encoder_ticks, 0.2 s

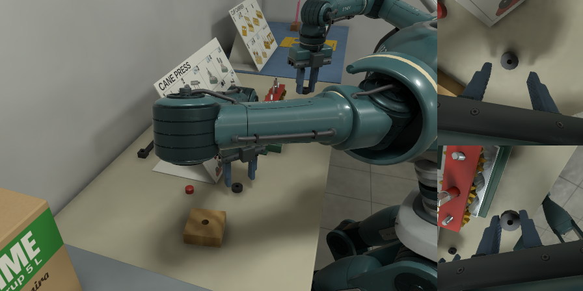R joints 102 30 -89 118 -78 91 -65, 353 -69 174, 1 0 -100, -46 -89 -1, 28. L joints 109 66 -125 134 84 -72 45, 318 251 48, -1 0 -100, -36 -93 0, 55. Torso joints 338. Base. Camera -116 742 570, 60 -58 -55, -71 -71 -2
3212,2395,1031,3392,1163,3081,1314,28,3290,2797,629,3571,3005,1224,2563,55,338,0,0,2048

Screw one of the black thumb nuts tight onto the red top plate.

3229,2382,1051,3279,1181,3128,1187,17,3290,2797,629,3571,3005,1224,2563,55,338,0,0,2048
